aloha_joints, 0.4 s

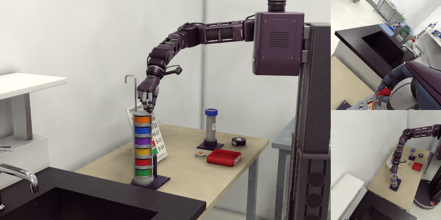R joints 85 8 -102 85 81 -38 8, 482 172 309, 2 5 -100, 30 95 5, 7, tips 13 30 103, 20 49 104, 5 51 105, -8 34 50, -16 30 51. Torso joints 839. Base. Camera 229 1638 678, 13 -96 -24, -99 -14 0
[1.491, 0.133, -1.772, 1.475, 1.410, -0.659, 0.147, 0.08, 0.013, 0.030, 0.103, 0.020, 0.049, 0.104, 0.005, 0.051, 0.105, -0.008, 0.034, 0.050, -0.016, 0.030, 0.051, 0.839, 0.000, 0.000, 0.000]

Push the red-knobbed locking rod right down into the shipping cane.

[1.476, 0.127, -1.779, 1.464, 1.398, -0.650, 0.146, 0.00, 0.013, 0.030, 0.103, 0.020, 0.047, 0.104, 0.005, 0.050, 0.105, -0.008, 0.034, 0.050, -0.016, 0.031, 0.051, 0.839, 0.000, 0.000, 0.000]
